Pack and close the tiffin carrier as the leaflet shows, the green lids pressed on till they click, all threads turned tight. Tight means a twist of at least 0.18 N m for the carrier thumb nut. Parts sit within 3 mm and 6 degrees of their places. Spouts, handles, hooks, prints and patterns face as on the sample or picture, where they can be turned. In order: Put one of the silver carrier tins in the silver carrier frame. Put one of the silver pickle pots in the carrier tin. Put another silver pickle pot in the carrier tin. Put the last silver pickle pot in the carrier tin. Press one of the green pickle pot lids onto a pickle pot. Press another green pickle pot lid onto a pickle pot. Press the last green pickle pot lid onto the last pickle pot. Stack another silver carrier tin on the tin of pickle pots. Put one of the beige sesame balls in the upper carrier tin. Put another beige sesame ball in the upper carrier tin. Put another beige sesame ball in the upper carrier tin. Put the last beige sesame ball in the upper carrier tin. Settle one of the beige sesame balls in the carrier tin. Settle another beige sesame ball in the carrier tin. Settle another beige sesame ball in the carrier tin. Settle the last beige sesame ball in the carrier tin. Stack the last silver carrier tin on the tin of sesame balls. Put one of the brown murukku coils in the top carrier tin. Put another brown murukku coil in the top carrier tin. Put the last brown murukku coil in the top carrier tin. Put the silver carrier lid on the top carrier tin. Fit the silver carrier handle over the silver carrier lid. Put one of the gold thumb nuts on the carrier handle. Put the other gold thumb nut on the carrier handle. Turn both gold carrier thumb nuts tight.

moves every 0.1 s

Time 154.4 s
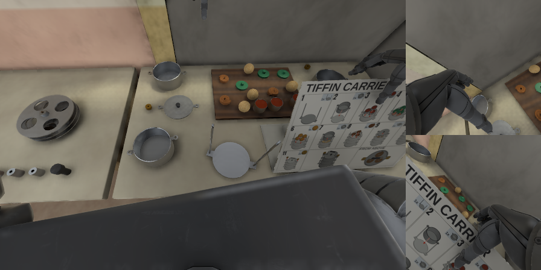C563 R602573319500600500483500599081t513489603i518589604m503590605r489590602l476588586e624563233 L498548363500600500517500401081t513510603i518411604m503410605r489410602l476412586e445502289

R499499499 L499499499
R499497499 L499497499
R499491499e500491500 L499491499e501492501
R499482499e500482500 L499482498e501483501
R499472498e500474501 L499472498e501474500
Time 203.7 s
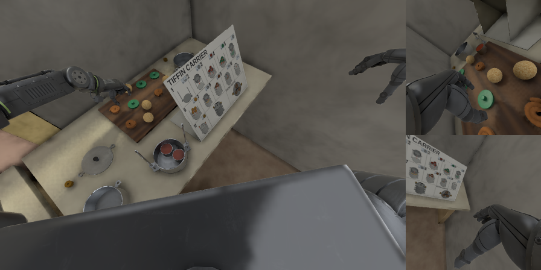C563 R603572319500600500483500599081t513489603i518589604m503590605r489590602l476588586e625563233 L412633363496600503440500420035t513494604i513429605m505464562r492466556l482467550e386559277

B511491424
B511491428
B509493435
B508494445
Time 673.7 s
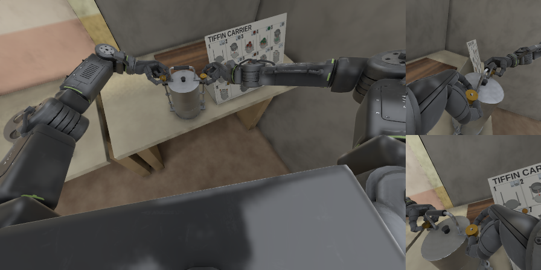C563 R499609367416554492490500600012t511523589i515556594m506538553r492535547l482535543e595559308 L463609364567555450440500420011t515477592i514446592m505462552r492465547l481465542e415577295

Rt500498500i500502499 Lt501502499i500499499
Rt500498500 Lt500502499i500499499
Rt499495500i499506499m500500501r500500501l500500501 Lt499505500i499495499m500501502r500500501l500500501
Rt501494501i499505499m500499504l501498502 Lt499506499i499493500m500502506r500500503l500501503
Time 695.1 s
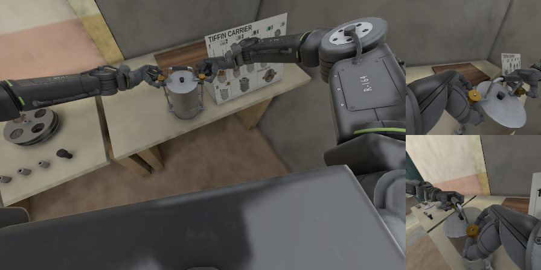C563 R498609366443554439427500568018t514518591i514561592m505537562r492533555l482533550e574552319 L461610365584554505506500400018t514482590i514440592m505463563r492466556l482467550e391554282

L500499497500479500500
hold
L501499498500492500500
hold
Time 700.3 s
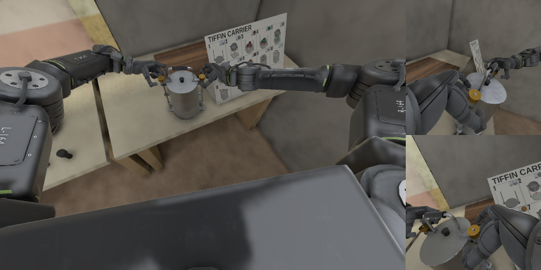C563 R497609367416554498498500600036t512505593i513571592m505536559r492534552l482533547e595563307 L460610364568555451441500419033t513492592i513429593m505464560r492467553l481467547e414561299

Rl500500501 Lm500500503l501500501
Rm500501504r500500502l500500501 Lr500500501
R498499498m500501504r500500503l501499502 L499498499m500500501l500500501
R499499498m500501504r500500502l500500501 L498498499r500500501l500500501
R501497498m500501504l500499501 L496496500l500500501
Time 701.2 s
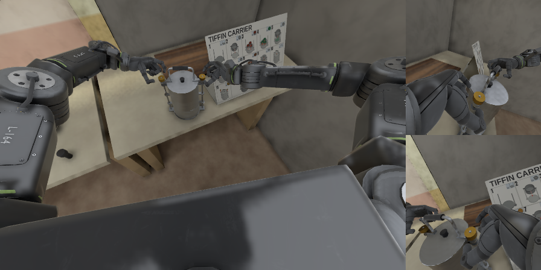C563 R501607366416554498498500600034t513508592i513571592m505537565r492534555l482532550e598560306 L458607366568554451441500419033t513492592i513429593m505464563r492466555l482467549e418562299

R537464500m500499497 L486459499
R539457499 L488451494
R536459500 L491452491
R528467499500501500500 L493461491
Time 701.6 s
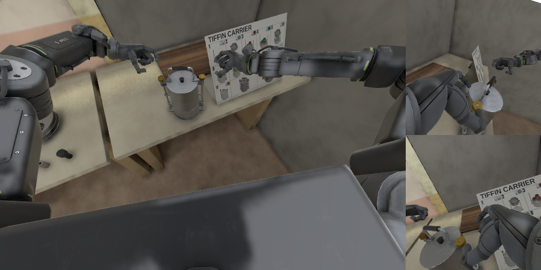C563 R512596367416554498498500600033t513508592i513571592m505536562r492534555l482532550e605548300 L453594366568555451441500419033t513492592i513429593m505464563r492466555l482467549e412553298

R518479499 L496474493
hold
hold
hold
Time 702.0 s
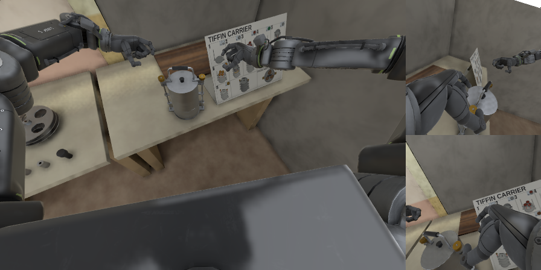C563 R516591367416554499499500600033t513508592i513571592m505536562r492534555l482532550e607542298 L453588365568555451441499419033t513492592i513429593m505464563r492466555l482467549e409549296

R500499499
hold
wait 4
L499499497
hold
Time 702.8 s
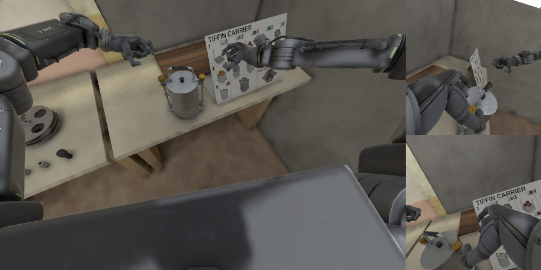C563 R516590367416554499499500600033t513508592i513571592m505536562r492534555l482532550e607542297 L453588365568554451441500419033t513492592i513429593m505464563r492466555l482467549e409549296

hold
hold
hold
hold
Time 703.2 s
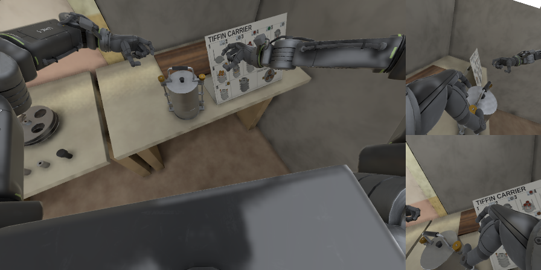C563 R516590367416554499499500600033t513508592i513571592m505536562r492534555l482532550e607542298 L452588365568554451441500419033t513492592i513429593m505464563r492466555l482467549e409549296

hold
hold
hold
hold
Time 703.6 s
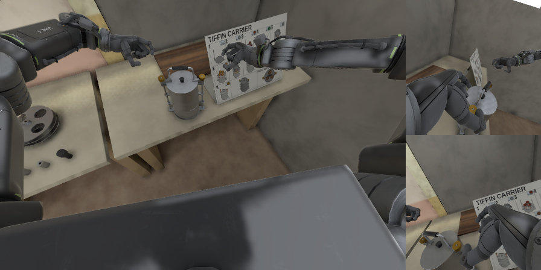C563 R516590367416554499499500600033t513508592i513571592m505536562r492534555l482532550e607542298 L452588365568554451441500419033t513492592i513429593m505464563r492466555l482467549e409549296

done
